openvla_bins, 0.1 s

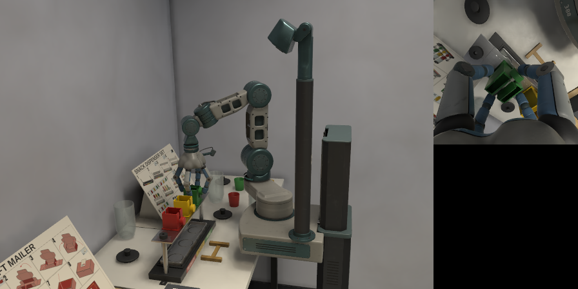R -94 178 1702, 4 96 28, -28 28 -92, 72, tips 0 -45 158, 46 0 159, 0 46 158, -47 0 158. Base. Camera 851, -4 -96 -28

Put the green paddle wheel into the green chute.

128 133 129 128 128 128 114 128 128 128 128 128 128 128 128 128 128 128 128 128 128 128
